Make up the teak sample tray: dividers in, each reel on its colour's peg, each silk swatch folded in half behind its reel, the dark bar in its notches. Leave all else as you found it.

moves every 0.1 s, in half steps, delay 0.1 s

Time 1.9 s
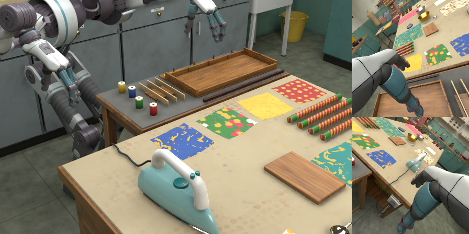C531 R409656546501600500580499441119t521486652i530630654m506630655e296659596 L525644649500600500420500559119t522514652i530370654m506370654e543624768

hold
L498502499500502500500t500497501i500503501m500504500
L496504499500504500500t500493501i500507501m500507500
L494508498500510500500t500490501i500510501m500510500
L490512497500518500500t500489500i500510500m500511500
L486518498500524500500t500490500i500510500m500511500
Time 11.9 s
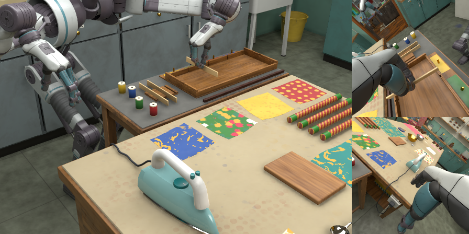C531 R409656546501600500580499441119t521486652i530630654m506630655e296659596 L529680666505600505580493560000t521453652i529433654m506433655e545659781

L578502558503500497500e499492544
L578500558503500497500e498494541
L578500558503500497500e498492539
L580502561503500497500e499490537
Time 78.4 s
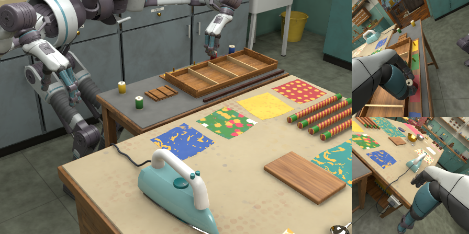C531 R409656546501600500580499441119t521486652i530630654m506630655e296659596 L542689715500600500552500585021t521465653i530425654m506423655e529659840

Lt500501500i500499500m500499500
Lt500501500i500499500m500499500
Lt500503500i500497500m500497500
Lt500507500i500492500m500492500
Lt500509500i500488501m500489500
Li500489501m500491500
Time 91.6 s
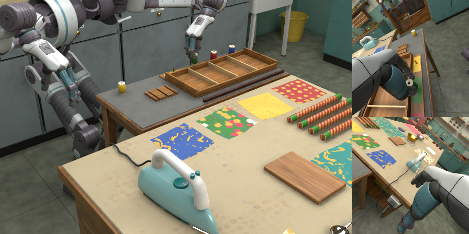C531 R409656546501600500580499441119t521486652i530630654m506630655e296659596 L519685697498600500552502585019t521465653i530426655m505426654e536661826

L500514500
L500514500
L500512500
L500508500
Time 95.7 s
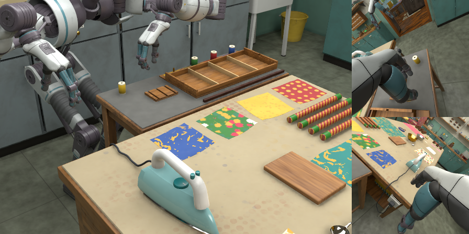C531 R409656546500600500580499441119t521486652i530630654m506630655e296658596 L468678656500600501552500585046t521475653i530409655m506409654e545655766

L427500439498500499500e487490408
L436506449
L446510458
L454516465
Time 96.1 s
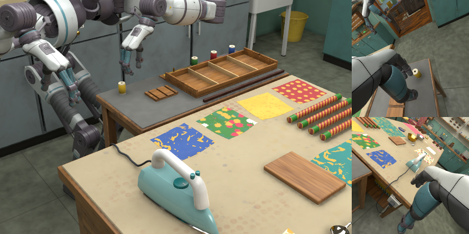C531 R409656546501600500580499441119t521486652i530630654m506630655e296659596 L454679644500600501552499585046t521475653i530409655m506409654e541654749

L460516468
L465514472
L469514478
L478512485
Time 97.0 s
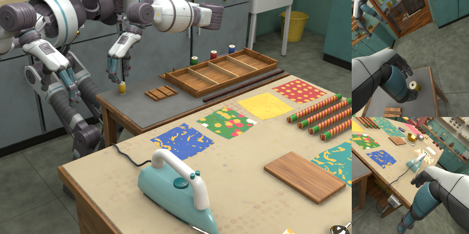C531 R409656546501600500580499441119t521486652i530630654m506630655e296659596 L445683637500600500552500585046t521475653i530409655m506409654e538656738

L501506498
L501510498
L501514498e499502502
L501520498e499504502
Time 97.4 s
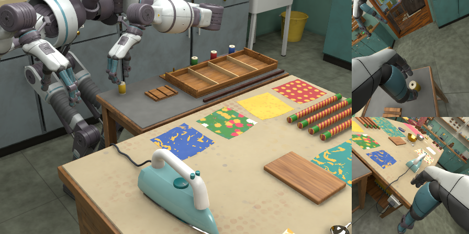C531 R409656546501600500580499441119t521486652i530630654m506630655e296659596 L445685637500600500552500585046t521475653i530409655m506409654e538657738

L501520498
L500522500
L500518500
L500512500
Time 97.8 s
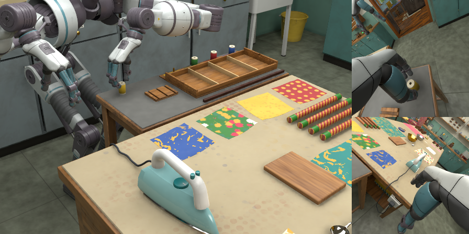C531 R409656546501600500580499441119t521486652i530630654m506630655e296659596 L445689637500600500552500585046t521475653i530409655m506409654e538659738

L500506500
hold
L500502500
hold
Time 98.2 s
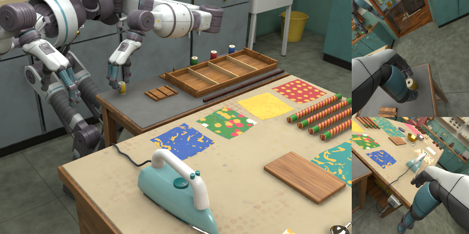C531 R409656546501600500580499441119t521486652i530630654m506630655e296659596 L445690637500600500552500585046t521475653i530409655m506409654e538660738

hold
Lt500498500i500502500m500501500
Lt500495500i500505500m500505500
Lt500495500
Lt500495500i500505500m500505500
Lt500496500i500505500m500505500
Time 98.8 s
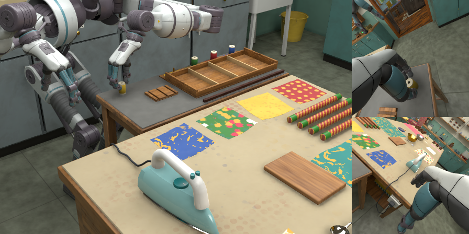C531 R409656546501600500580499441119t521486652i530630654m506630655e296659596 L445690637500600500552500585036t522470653i530414655m506414654e538660738

Lt500496500i500505500m500505500
Lt500496500i500505500m500505500
Lt500496500i500505500m500505500
Lt500496500i500505500m500505500
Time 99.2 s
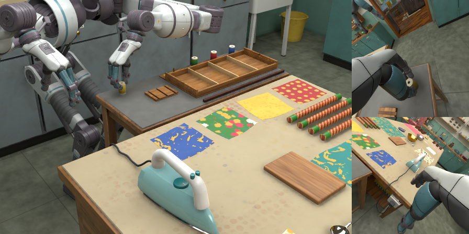C531 R409656546501600500580499441119t521486652i530630654m506630655e296659596 L445690637500600500552500585025t522466653i529421655m506420654e538660738

Lt500496500i500505500m500505500
Lt499500500i500506500m500505500
Lt500496499i500502499m500500499
Lt500491497i500504498m500501498
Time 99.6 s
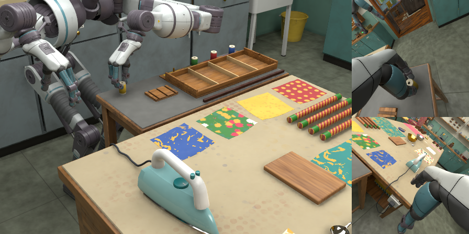C531 R409656546501600500580499441119t521486652i530630654m506630655e296659596 L445690637500600500552500585021t522466654i530425655m506424655e538660738

Lt501486496i500505497m500501498
Lt501488497i500506498m500503499
Lt500492498
Lt500494499i500504499
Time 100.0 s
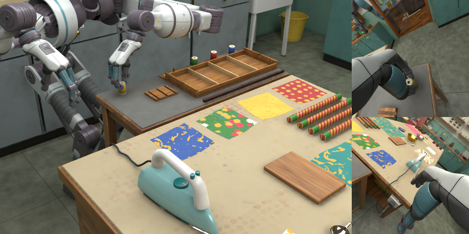C531 R409656546501600500580499441119t521486652i530630654m506630655e296659596 L445690637500600500552500585018t522462653i530424654m506422654e538660738

hold
hold
L500498500
L500494500
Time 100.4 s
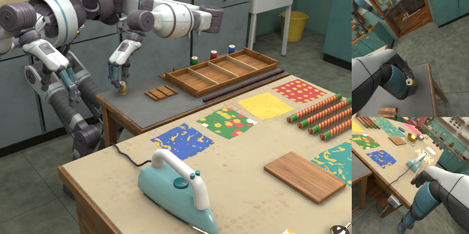C531 R409656546501600500580499441119t521486652i530630654m506630655e296659596 L445690637500600500552500585019t522463653i530424654m506422654e538660738

L500488500
L500480500
L502472501t500492498i499505499
L505464504
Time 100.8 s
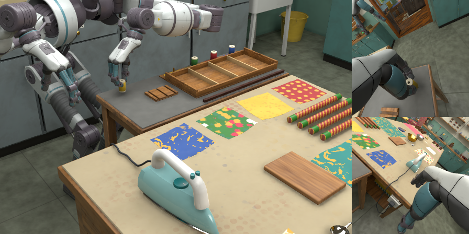C531 R409656546501600500580499441119t521486652i530630654m506630655e296659596 L445686637500600500552500585019t522463653i530424654m506422654e538658738

L512458510
L522458517
L535466530e516478543
L550474541
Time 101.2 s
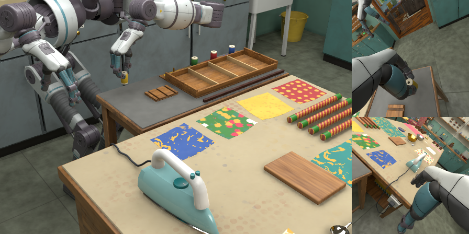C531 R409656546501600500580499441119t521486652i530630654m506630655e296659596 L449678640500600500552500585019t522463653i529424655m506422654e540653742

L563484553
L571492560
L576498564
L578498564t501490498i500506498m500504499e514506601
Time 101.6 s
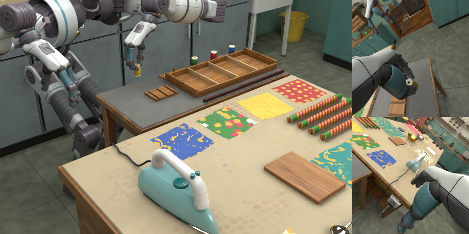C531 R409656546501600500580499441119t521486652i530630654m506630655e296659596 L464676652500600499552501585019t522463653i529424655m506422654e544654761

L578500566e511504606
L578498564e506504602
L576498564i500506498e501506597
L575500561e498506594
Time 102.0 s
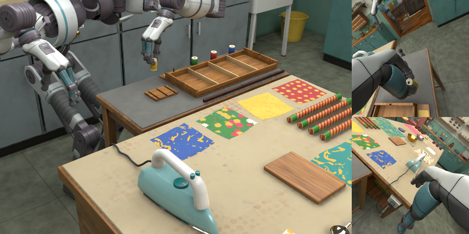C531 R409656546501600500580499441119t521486652i530630654m506630655e296659596 L479676666500600499552501585018t522462653i530424654m506423654e545656782

L568502557
L560506550
L547510538
L535516528
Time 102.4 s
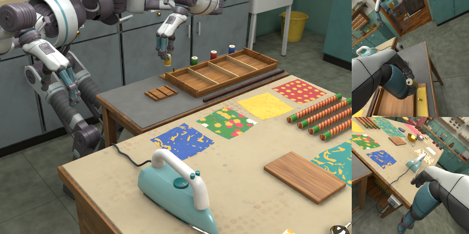C531 R409656547501600500580499441119t521486652i530630654m506630655e296659596 L492677676500600499552501585018t522462653i530425654m506423654e544658798

L524518518t500494498i500504499m500503499
L517516514
L508512507
L505508504m501503499
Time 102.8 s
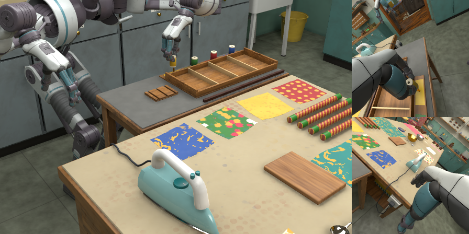C531 R409656546501600500580499441119t521486652i530630654m506630655e296659596 L496680679500600500552500585019t522463653i530425654m505423654e543660803

hold
L502500501
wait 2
L499502502
L501502503498500499500
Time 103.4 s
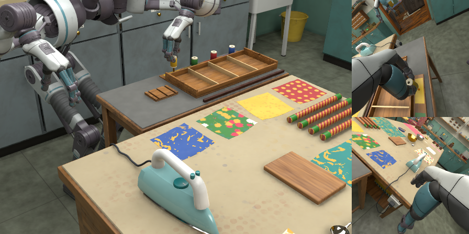C531 R409656546501600500580499441119t521486652i530630654m506630655e296659596 L496680680500600500552500585019t522463653i530425654m506422654e543660803

L501502504t500492499i499504499
L501502504497500501500t500492498
L499504502497500501500
L499506502
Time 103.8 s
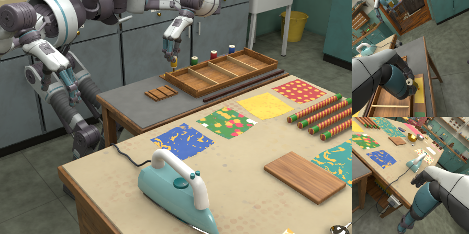C531 R409656546501600500580499441119t521486652i530630654m506630655e296659596 L496681680500600498552501585019t522462653i530424654m506422654e542661805

L500508500
L500510500
L500512500e499498504
L500512500
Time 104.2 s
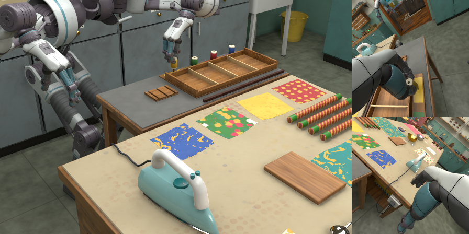C531 R409656546501600500580499441119t521486652i530630654m506630655e296659596 L496683680500600498552502585019t522462653i530424654m506422654e542661806

L500512500
L499516502
L500516500
L500516500
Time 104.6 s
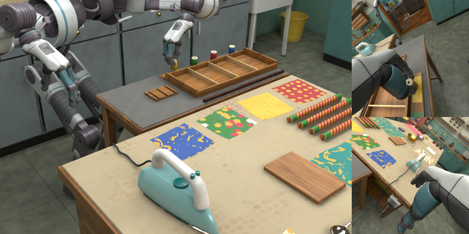C531 R409656546501600500580499441119t521486652i530630654m506630655e296659596 L496685680500600498552502585019t522462653i530424654m506422654e542662807

L500516500
L500514500
L500508500
hold
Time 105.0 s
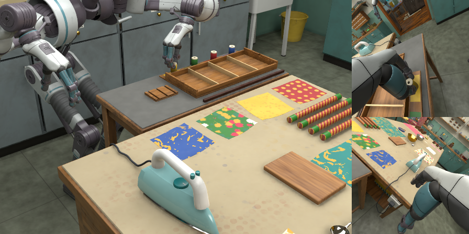C531 R409656546501600500580499441119t521486652i530630654m506630655e296659596 L496688680500600498552502585019t522462653i530424654m506422654e541663807

hold
Lt500494499i500504499
Lt500498500i500501500m500501500
Lt500501500i500499500m500499500
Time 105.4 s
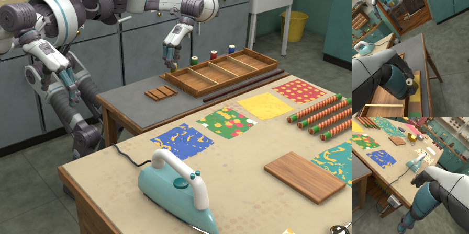C531 R409656546501600500580499441119t521486652i530630654m506630655e296659596 L496689680500600498552502585019t522463653i530424655m506422655e541663807

hold
Lt500501500i500499500m500499500
Li500499500m500499500
Lt500503500i500496500m500497500
Lt500507500i500490500m500492500
Lt500509500i500489500m500490500
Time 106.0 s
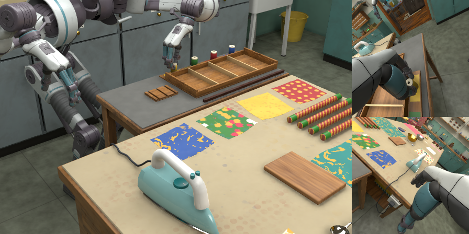C531 R409656546501600500580499441119t521486652i530630654m506630655e296659596 L496689680500600498552502585025t522466653i530421655m506419655e541663807

Lt500506500m500493500
hold
hold
hold
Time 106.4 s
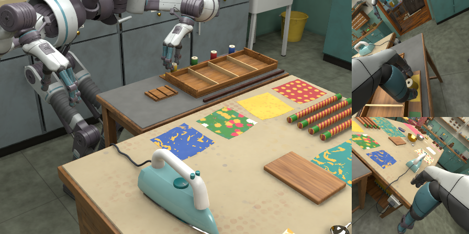C531 R409656546501600500580499441119t521486652i530630654m506630655e296659596 L496689680500600498552502585042t521473653i530411655m506411655e541663807

hold
L500496500
L500490500
L501478498
L503466497500502500500
L504454493500504500500
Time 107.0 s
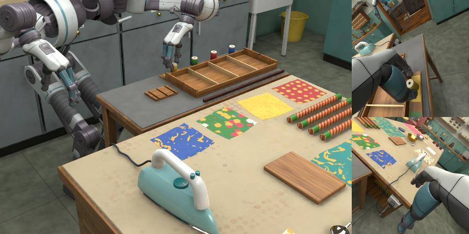C531 R409656546501600500580499441119t521486652i530630654m506630655e296659596 L496685680500600498552502585042t521473653i530411655m506411655e542662806

L507448492502506501500e508472475
L509446486503506499500
L511450485503508499500
L508462488
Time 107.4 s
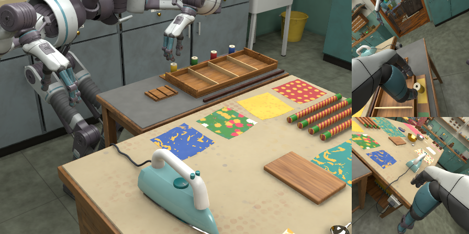C531 R409656546501600500580499441119t521486652i530630654m506630655e296659596 L498675678500600499556501583042t521473653i530411655m506411655e544657800

L507476492502504501500
hold
hold
hold
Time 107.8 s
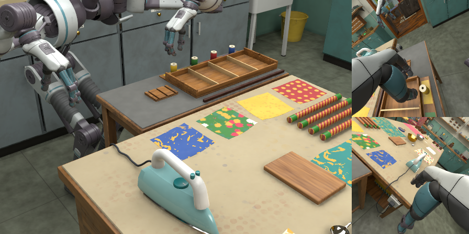C531 R409656546501600500580499441119t521486652i530630654m506630655e296659596 L499671677500600500558500581042t521473653i530411655m506411655e544656798

B501501499
B504505497
B510510493
B515515489
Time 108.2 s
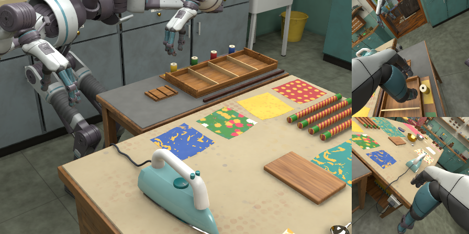C531 R409656547501600500580499440119t521486652i530630654m506630655e297659597 L500670676500600500559500581042t521473653i530411655m506411655e547656797

B520520486
B525525483
B529529480
B532532477
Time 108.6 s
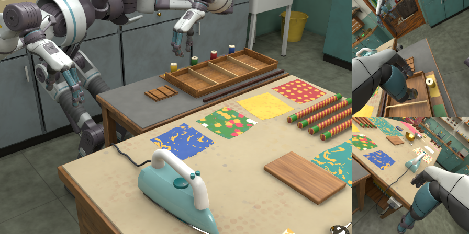C531 R413656547501600500577499436119t521486652i530630654m506630655e303659603 L510670672500600500563500578042t521473653i530411655m506411655e562656790

B535535475
B537536474
B538537473
B538538473
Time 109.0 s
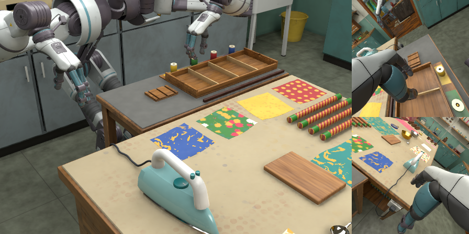C531 R419656547501600499572499431119t521486652i530630654m506630655e313659611 L525671665500600500568500573042t521473653i530411655m506411655e585656779

B538538473
B537536474
B535534476
B532532478
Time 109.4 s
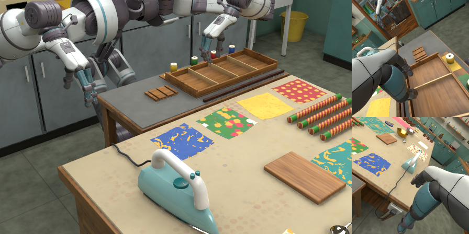C531 R425656547501600499567499426119t521486652i530630654m506630655e324659619 L540671656500600500573500568042t521473653i530411655m506411655e608656766

B528529480
B524525482
L497498501 B520520485
B515515489
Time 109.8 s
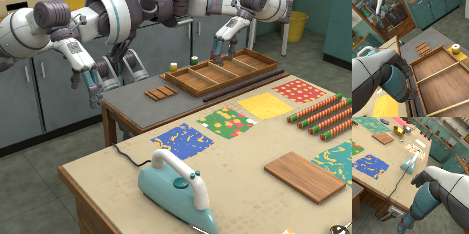C531 R430656547500600499563499422119t521486652i530630654m506630655e332659624 L549671650499600500577500564042t521473653i530411655m506411655e623656756

B510510493
B505505497
hold
hold
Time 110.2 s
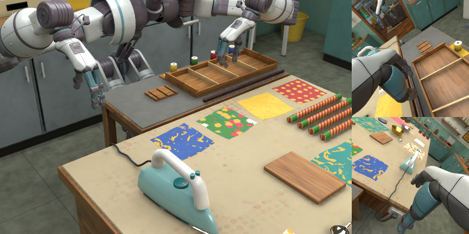C531 R431656547500600499562499421119t521486652i530630654m506630655e334659625 L552671648500600500578500563042t521473653i530411655m506411655e627656753

hold
hold
hold
hold
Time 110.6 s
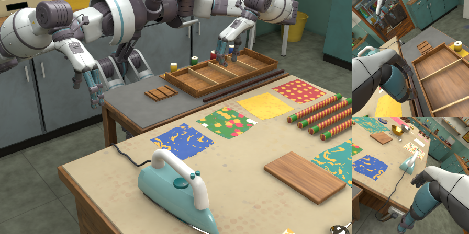C531 R430656547501600499562499421119t521486652i530630654m506630655e334659625 L551671648500600500578500563042t521473653i530411655m506411655e627656753

hold
hold
R508502500500496500500t500502501i500498501m500497500 L499500497
R518502502500492500500t500506501i500494501m500494500 L498502493
R534504504500486500500t500509501i500491501m500491500 L497502484
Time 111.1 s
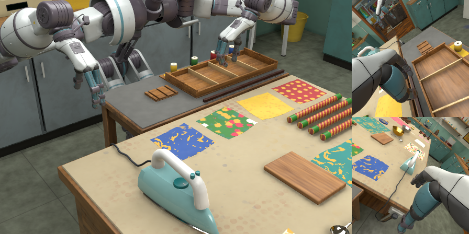C531 R432656547501600499564499423117t521489653i530627654m506627654e334657624 L551671648500600500578500563042t521473653i530411655m506411655e627656752

R549506505500482500500t500510501i500490500m500490500 L493502477
R565508508500476500500t500510500i500490500m500489500 L491504470500498500500
R573508508500472500500t500511500i500490500m500489500 L491504468
R577508509501468498500t500511500i500490500m500489500 L491504468497498501500
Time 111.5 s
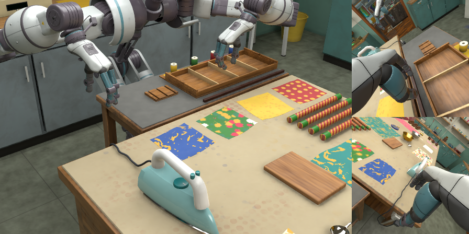C531 R444658548500600499575500434091t522502653i530613655m506614654e335644622 L549671642500600500577500564042t521473653i530411655m506411655e626656746

R577508509501468498500t500511500i500490500m500489500 L491504468
R577508509501470498500t500511500i500489500m500489500 L489504467
R577508509501470498500t500510500i500489500m500489500 L490504465
R577510509501470496500t500509500i500489500m500489500 L490504465500498500500
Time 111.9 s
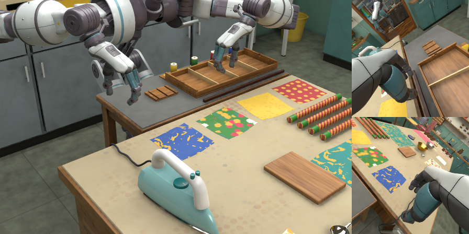C531 R460659550499600500588501452064t522516653i530599655m506600655e341624619 L547672635499600500577501564042t521473653i530411655m506411655e625657740

R579510510501468496500t500509500i500490500m500489500 L490504465e494496473
R579510510501468498500t500508500i500495500m500495500 L489504467497498501500
R577508509501470498500t500502500i500496500m500496500 L491504468
R577510509501470498500t500503500 L491504468
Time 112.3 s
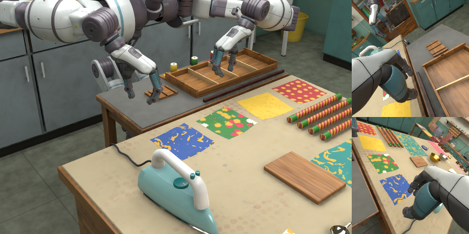C531 R475661552499600500596501473046t522525653i530590655m506591655e353610613 L545673628498600499576502565042t521473653i530411655m506411655e623657734

R577508507501470498500t500501500i500497500 L490502465498498499500
R577510509501468498500t500507499i500495499m500497499 L490504465
R579508510501468498500t500501500i500500499m500499500 L489504467
R579508510501470498500i500502500m500501500 L490504465
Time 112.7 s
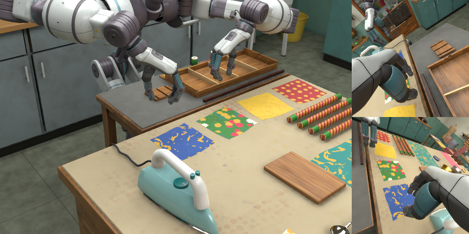C531 R491663554499600500600501495038t522528653i530586654m506588654e367603606 L543674621499600499575502566042t521473653i530411655m506411655e621657727

R577508509501470498500t500498500 L490504465497498501500
R577510509501470498500 L489506467
R577510509501470498500 L491504468e491496476
R576508511501470498500 L489504467500498500500e491492474
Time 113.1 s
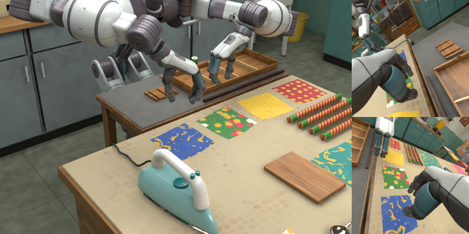C531 R507664556500600500599500516042t521526653i530589655m506590654e384601599 L541675614498600498575503566042t521473653i530411655m506411655e619657721

R574510511501470498500 L490502465
R574512511500470500500 L489506467
R574514511500472500500 L490506465
R569520513503474499500e572530472 L491512468497498501500
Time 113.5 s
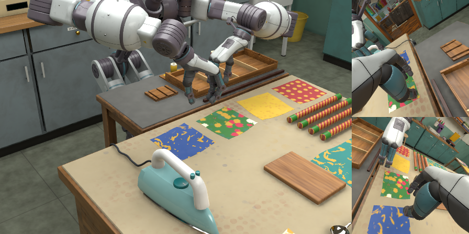C531 R523667558500600500593500537043t521526653i530589655m506590654e401603594 L539676607498600499574502567042t521473653i530411655m506411655e616657715

R564526516503476499500e563544472 L491516470
R559536519501478498500e556550474 L491520470
R558540522501480498500e553546479 L489522469
R555542524501482498500e552546481 L491524470
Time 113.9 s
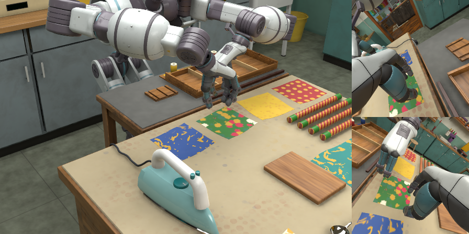C531 R536673562500600501586499551043t521526653i530589655m506590654e413612588 L537679601497600498574503567042t521473653i530411655m506411655e613659711

R554542523501484498500e550550482 L493526470
R555544524501484496500 L491526470
R554546523501484496500 L490526472
R550540522501484498500 L491524474
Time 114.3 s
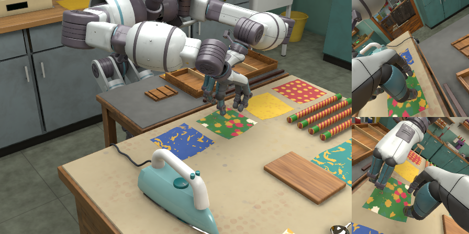C531 R547682567502600502579498561043t521526653i530589655m506590654e425620585 L535685595497600498574503568042t521473653i530411655m506411655e610661706

R542534519501486498500e546534493 L494520479
R531524514501490498500e532538493 L497514484
R518516508501494498500e516528495 L497508489
R508504502e509510499 L495502494
